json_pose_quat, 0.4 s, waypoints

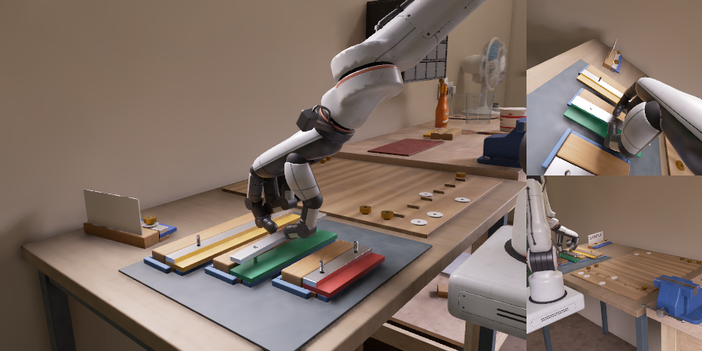R 414 341 45, 0 5 -100, 100 0 0, 7, tips 24 46 155, 25 84 157, 9 64 89, -14 61 80, -31 59 72. Camera -38 858 317, 67 -71 -24, -73 -68 -4
{"arm": {"position": [0.414, 0.341, 0.045], "rotation": [0.019, -0.708, -0.706, -0.020], "gripper": 0.007, "thumb": [0.024, 0.046, 0.155], "index": [0.025, 0.084, 0.157], "middle": [0.009, 0.064, 0.089], "ring": [-0.014, 0.061, 0.080], "little": [-0.031, 0.059, 0.072]}}

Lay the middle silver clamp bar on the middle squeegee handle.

{"arm": {"position": [0.414, 0.342, 0.031], "rotation": [0.018, -0.708, -0.706, -0.019], "gripper": 0.004, "thumb": [0.024, 0.047, 0.154], "ring": [-0.014, 0.062, 0.079], "little": [-0.031, 0.059, 0.073]}}
